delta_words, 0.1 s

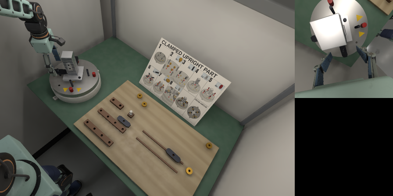R -385 665 598, 0 100 1, 10 1 -100, 95. Base. Camera 821, 10 83 55, 99 -12 0

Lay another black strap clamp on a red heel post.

R right 5 up 11 near 33 ccw 3
